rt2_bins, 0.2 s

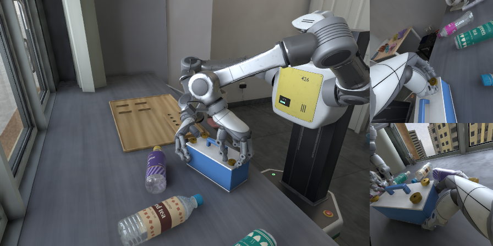R 673 61 40, -16 80 -58, 98 20 0, 85, tips 10 0 134, 26 105 137, 8 98 136, -11 46 60. L 663 230 109, 0 0 -100, 50 -87 0, 25, tips 15 -30 134, 26 -72 136, 7 -71 135, -11 -44 71. Base. Camera 1076 702 521, -43 -79 -43, -88 48 0

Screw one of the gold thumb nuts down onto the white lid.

0 128 128 128 128 128 128 83 128 128 128 128 128 128 128 128 128 128 128 128 128 128 128 128 128 128 211 129 124 128 128 132 128 128 131 128 128 128 128 128 128 128
